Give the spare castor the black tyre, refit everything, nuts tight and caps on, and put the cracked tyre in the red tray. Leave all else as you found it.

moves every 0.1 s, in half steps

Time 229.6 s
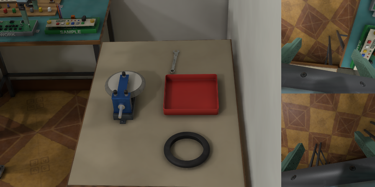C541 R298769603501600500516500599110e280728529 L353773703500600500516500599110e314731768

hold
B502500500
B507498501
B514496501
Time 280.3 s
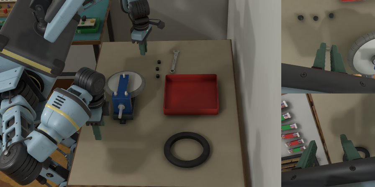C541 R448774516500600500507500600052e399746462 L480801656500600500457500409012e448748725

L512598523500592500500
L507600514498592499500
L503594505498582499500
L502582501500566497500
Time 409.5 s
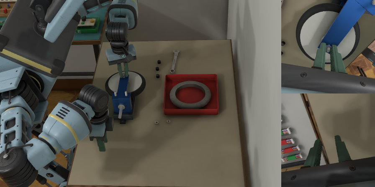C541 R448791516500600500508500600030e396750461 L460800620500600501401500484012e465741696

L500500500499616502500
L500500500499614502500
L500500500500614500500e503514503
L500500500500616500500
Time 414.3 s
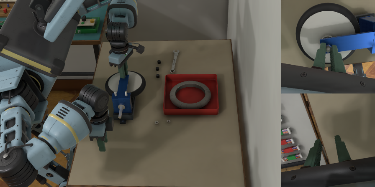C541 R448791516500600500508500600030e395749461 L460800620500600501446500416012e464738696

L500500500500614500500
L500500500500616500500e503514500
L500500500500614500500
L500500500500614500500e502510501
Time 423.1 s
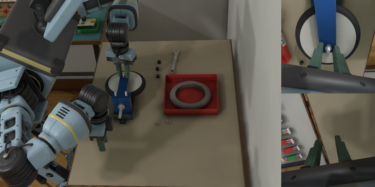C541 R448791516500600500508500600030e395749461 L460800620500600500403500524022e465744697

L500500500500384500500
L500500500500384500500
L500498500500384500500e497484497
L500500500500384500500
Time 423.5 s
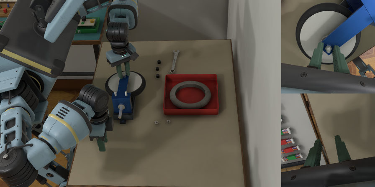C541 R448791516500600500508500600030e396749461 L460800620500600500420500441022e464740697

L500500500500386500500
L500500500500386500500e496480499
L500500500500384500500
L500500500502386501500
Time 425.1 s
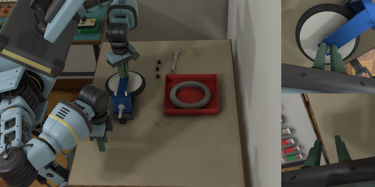C541 R448791516500600500508500600030e396750461 L460800620500600501412500452012e465741696

L500500503500606500500
L500500503500606500500e502512501
L500500503500606500500
L500500503500606500500e500506503
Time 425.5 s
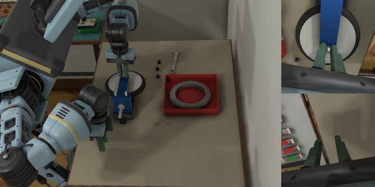C541 R448791516500600500508500600030e396749461 L459801620500600500405500531012e465744696

L502500504500606500500
L503500503500608500500
L503500503500606500500
L503500503500606500500e500504500
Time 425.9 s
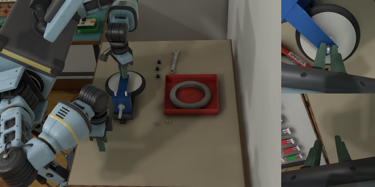C541 R448791516500600500508500600030e396749461 L459801620500600500457500590012e466746696

L503500503500604500500
L503500503500600500500
L504500501500562500500
L503500500500520500500
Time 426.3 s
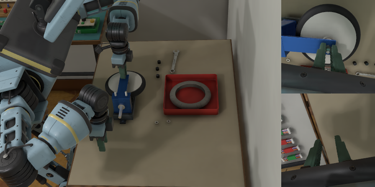C541 R448791516500600500508500600030e396749461 L459801620500600500521500598012e466748696

hold
hold
L503500500500452500510
L503500500500406500500e498486496
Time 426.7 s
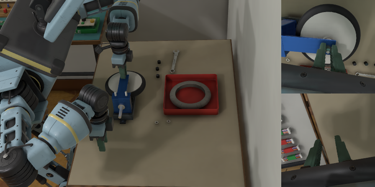C541 R448791516500600500508500600030e396749461 L459801620500600500509500600014e466748696

L502500501500390500500
L499500502500388500500
L500500500500390500500
L500500500500390500500e500486497
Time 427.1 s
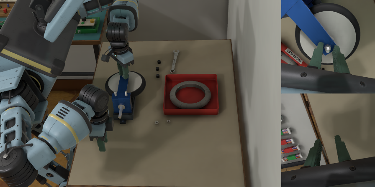C541 R448791516500600500508500600030e396749461 L460801620500600500432500573022e465746697

L500500500500390500500
L500500500500392500500
L500500500500390500500e497482497
L500500500500404500478
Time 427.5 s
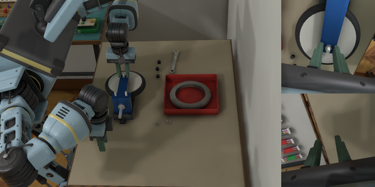C541 R448791516500600500508500600030e396749461 L460801620500600500400500499022e465742697

L500500500500484500500
L500500500500572500500
L500500500500610500500
L500500500500618500500e501510498
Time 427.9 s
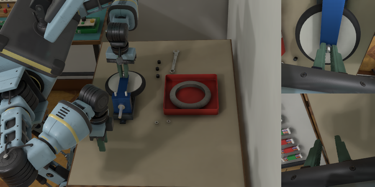C541 R448791516500600500508500600030e396749461 L460801620500600500404500528012e465744697

L500500500500618500500
L498500499500618500500
L498500499500618500500e503512497
L498500499500618500500
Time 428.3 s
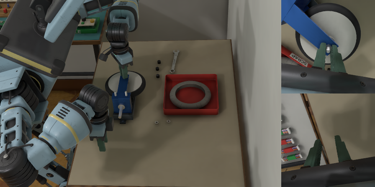C541 R448791516500600500508500600030e396750461 L460801620500600500463500593012e466746696

L498500499500616500500e501508498
L497500500500610500500
L499500502500568500500
L499500502500524500500
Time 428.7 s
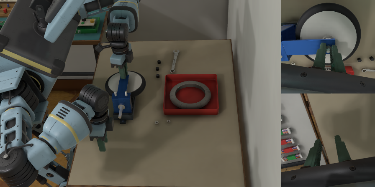C541 R448791516500600500508500600030e396750461 L460801620500600500534500594012e466748696

hold
hold
L500500500500534500500
L500500500500572500500e500502500
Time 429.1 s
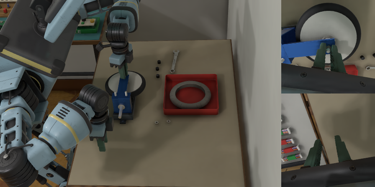C541 R448791516500600500508500600030e396750461 L460801620500600500546500589012e466749696

L500500500500586500500
L500500500500580500500
L500500500500550500500
L500500500500522500500
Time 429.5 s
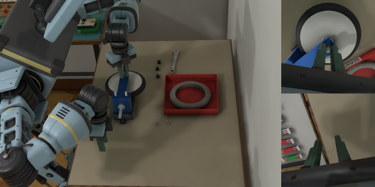C541 R448791516500600500508500600030e396749461 L460801620500600500584500554012e466750696

hold
hold
L500500500500530500500
L500500500500552500500
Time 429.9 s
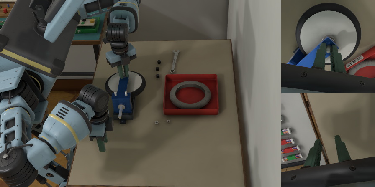C541 R448791516500600500508500600030e396749461 L460801620500600500589500546012e466751696

L500500500500540500500e500498500
hold
hold
hold
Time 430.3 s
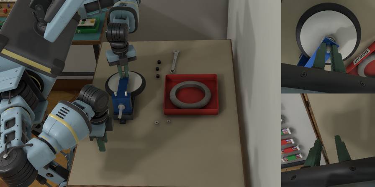C541 R448791516500600500508500600030e396749461 L460801620500600500595500531012e466750696

L500500500500504500512
hold
hold
hold
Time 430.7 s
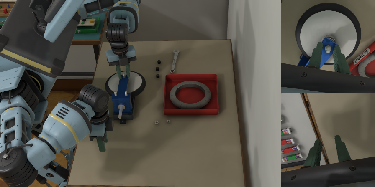C541 R448791516500600500508500600030e396749461 L460801620500600500596500529024e466750696

L504480495500484500500
L509446489500456500500
L522438471500426500500
L540462447500402500500e510464448
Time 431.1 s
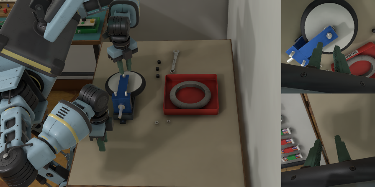C541 R448791516500600500508500600030e396749461 L463791615500600500575500566024e467745693

L553486429500390500500e513472432
L558498423500384500500e512480424
L558500423500384500500e509484421
L558500426498386499500e505484423
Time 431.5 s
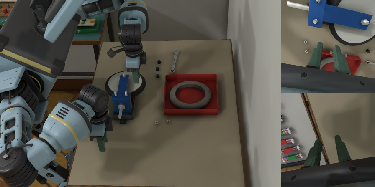C541 R448791516500600500508500600030e396749461 L476790598499600501498499600024e469740677

L558506426500386497500
L558514426500384497500
L553532432498384499500
L541558446498384499500
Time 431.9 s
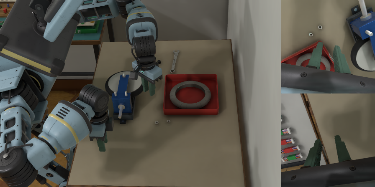C541 R448791516500600500508500600030e396749461 L487795583499600501422499562024e469740659

L530580462498384499500
L519590477498386499500e501534472
L512594486498392499500
L505590494498408499500
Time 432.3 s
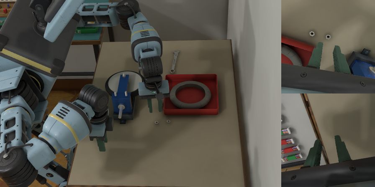C541 R448791516500600500508500600030e396749461 L491814578499600500401500485024e469747651

L501570498500434500500
L502532501500470500500
L500506500
hold
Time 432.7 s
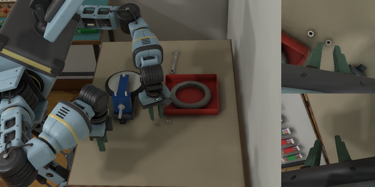C541 R448791516500600500508500600030e395749461 L491821578499600500407500464024e469752650

hold
L500522500501500498500
L499542502501498498500
L497538500
